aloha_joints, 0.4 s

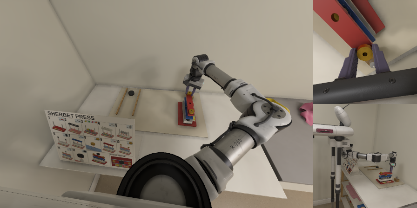R joints 58 94 -92 86 -85 88 -127, 796 -148 950, 0 0 -100, 43 90 0, 28. Torso joints 673. Base. Head 7 50. Camera 246 9 1460, 64 8 -77, 12 -99 0
[1.012, 1.648, -1.603, 1.501, -1.490, 1.540, -2.209, 0.26, 0.673, 0.000, 0.000, 0.000, 0.122, 0.871]

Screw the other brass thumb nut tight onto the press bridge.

[1.011, 1.662, -1.619, 1.501, -1.478, 1.526, -1.269, 0.00, 0.673, 0.000, 0.000, 0.000, 0.121, 0.871]
